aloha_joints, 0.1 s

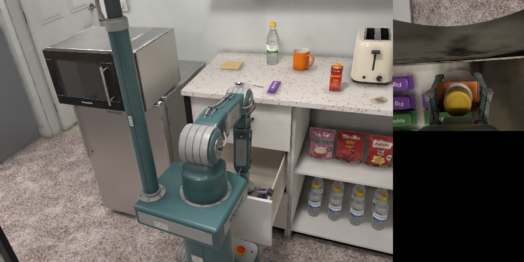R joints -3 89 99 77 -29 15, 377 -74 441, 2 -47 -88, -100 -5 1, 45. Camera -751 -443 1586, 74 43 -51, 45 -89 -10
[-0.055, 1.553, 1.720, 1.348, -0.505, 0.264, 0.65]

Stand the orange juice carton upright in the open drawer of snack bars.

[-0.051, 1.556, 1.716, 1.346, -0.505, 0.262, 0.58]
